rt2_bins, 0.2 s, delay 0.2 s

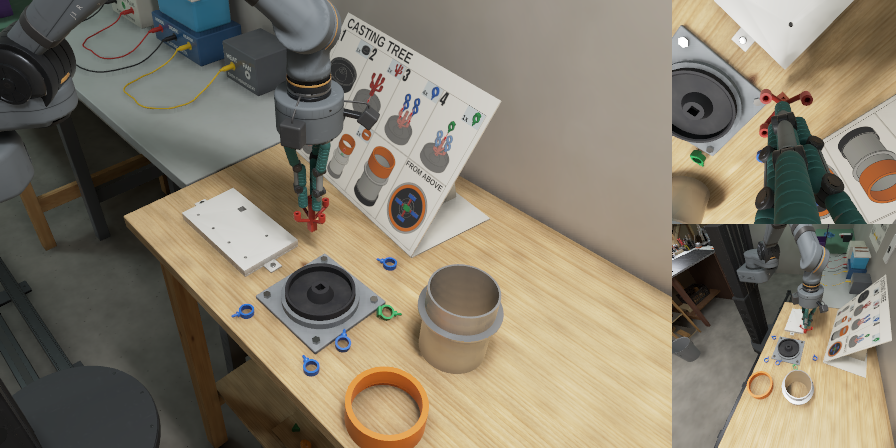R 480 -370 965, 0 0 -100, 4 100 0, 12. Base. Camera 6 -960 1575, 50 56 -66, 75 -66 1

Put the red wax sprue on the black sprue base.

0 109 100 129 128 127 133 255 128 128 128
